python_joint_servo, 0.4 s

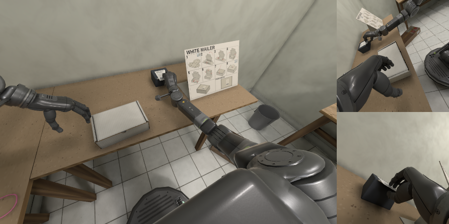R joints 35 26 -24 69 -67 -24 99, 717 -347 856, 83 -18 -53, 52 -12 85, 16, tips 15 30 124, 21 61 126, 4 61 125, -13 59 122, -27 65 109. L joints 75 40 -58 88 102 -86 -37, 482 149 949, -14 4 -99, -11 99 5, 75, tips 15 -2 124, 22 -92 125, 4 -92 125, -13 -92 122, -28 -94 107. Torso joints 255. Base. Head -27 46. Camera 100 -37 1339, 55 -32 -77, -46 -89 3
right.servo_j([0.604, 0.458, -0.423, 1.213, -1.167, -0.418, 1.735])
right.gripper.move(0.016)
right.move_thumb(0.015, 0.030, 0.124)
right.move_index(0.021, 0.061, 0.126)
right.move_middle(0.004, 0.061, 0.125)
right.move_ring(-0.013, 0.059, 0.122)
right.move_little(-0.027, 0.065, 0.109)
left.servo_j([1.308, 0.705, -1.009, 1.538, 1.772, -1.509, -0.637])
left.gripper.move(0.075)
left.move_thumb(0.015, -0.002, 0.124)
left.move_index(0.022, -0.092, 0.125)
left.move_middle(0.004, -0.092, 0.125)
left.move_ring(-0.013, -0.092, 0.122)
left.move_little(-0.028, -0.094, 0.107)
torso.move(0.255)
base.move(0.000, 0.000, 0.000)
head.move(-0.478, 0.811)

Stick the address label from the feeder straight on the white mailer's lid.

right.servo_j([0.604, 0.456, -0.424, 1.211, -1.168, -0.417, 1.736])
right.gripper.move(0.002)
right.move_thumb(0.015, 0.038, 0.124)
right.move_index(0.021, 0.056, 0.126)
right.move_middle(0.004, 0.053, 0.125)
right.move_ring(-0.013, 0.051, 0.122)
right.move_little(-0.027, 0.057, 0.109)
left.servo_j([1.308, 0.704, -1.009, 1.537, 1.772, -1.509, -0.638])
